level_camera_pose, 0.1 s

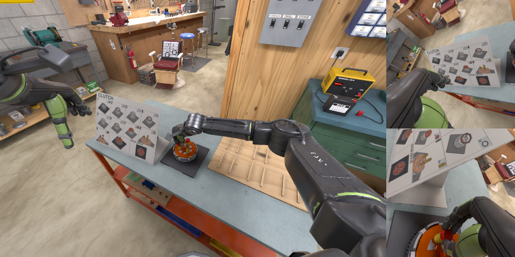R -67 544 485, -1 100 1, -57 -1 82, 13, tips 13 33 124, 25 60 126, 7 62 125, -10 40 58, -21 40 53. L -277 230 262, 1 100 0, 22 0 -97, 96, tips 15 12 123, 21 -106 124, 4 -106 125, -13 -107 122, -28 -104 102. Base. Camera 657, 0 68 74, 100 0 0
R483636371499600501443499582013t500500500i500500500m500500500r500500500l500500500 L431558316501600500522500403096t500500500i500500500m500500500r500500500l500500500 B500500500

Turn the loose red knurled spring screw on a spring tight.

R482635371499600500478500598000t506523491i497486495m499487494r500501499l500501499
